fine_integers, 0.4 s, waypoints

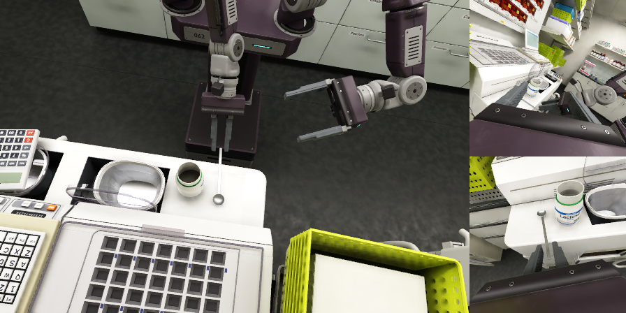R 521 7 40, 67 7 -74, 11 -99 0, 24. L 505 172 216, 36 -92 -17, -90 -39 22, 94. Camera 868 19 737, -42 4 -91, -12 99 10
52133,714,4031,-28963,-1606,-11117,2400,50485,17226,21600,16921,-9028,12229,9400

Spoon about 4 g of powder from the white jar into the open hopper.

52809,1164,936,-29019,-1314,-11070,2400,50477,17182,21608,16920,-9036,12225,9400
